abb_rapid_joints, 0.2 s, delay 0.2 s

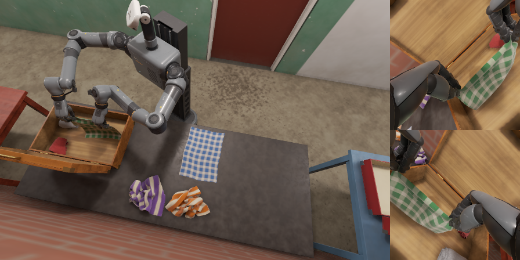R joints 56 74 -51 111 80 -55 12, 612 -193 982, 1 1 -100, 79 62 1, 0, tips 17 39 124, 24 51 125, 6 50 125, -13 47 121. L joints 82 40 -77 119 53 -99 112, 521 -22 982, 0 -1 -100, -95 -31 0, 0, tips 14 -40 124, 24 -52 125, 6 -51 125, -13 -48 121. Torso joints 618. Base. Camera 565 682 1999, -32 -22 -92, -62 79 3
T_ROB_R: MoveAbsJ [55.7,74.0,-51.0,111.3,80.4,-55.2,12.3], vmax, fine, tool0;
T_ROB_R: g_MoveTo 0.0;
T_ROB_R: Set_thumb [17.2,38.8,123.5];
T_ROB_R: Set_index [23.8,51.0,125.1];
T_ROB_R: Set_middle [5.6,49.9,124.5];
T_ROB_R: Set_ring [-12.6,47.3,121.2];
T_ROB_L: MoveAbsJ [82.1,40.5,-77.2,119.4,52.7,-99.1,112.1], vmax, fine, tool0;
T_ROB_L: g_MoveTo 0.0;
T_ROB_L: Set_thumb [14.4,-39.9,123.9];
T_ROB_L: Set_index [23.9,-51.6,125.3];
T_ROB_L: Set_middle [5.6,-51.2,124.8];
T_ROB_L: Set_ring [-12.6,-47.7,120.9];
Set_torso [618.0];
Set_base [0.0,0.0,0.0];

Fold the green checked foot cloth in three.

T_ROB_R: MoveAbsJ [51.5,77.5,-50.8,115.3,79.3,-52.1,12.9], vmax, fine, tool0;
T_ROB_R: Set_thumb [22.9,79.1,99.8];
T_ROB_R: Set_index [21.8,25.3,111.2];
T_ROB_R: Set_middle [5.6,38.3,117.8];
T_ROB_R: Set_ring [-13.2,47.9,121.2];
T_ROB_L: MoveAbsJ [81.6,38.5,-79.9,121.1,51.2,-99.6,116.1], vmax, fine, tool0;
T_ROB_L: Set_thumb [23.3,-82.6,98.9];
T_ROB_L: Set_index [21.8,-25.2,111.1];
T_ROB_L: Set_middle [5.6,-37.6,117.1];
T_ROB_L: Set_ring [-13.1,-48.0,120.9];
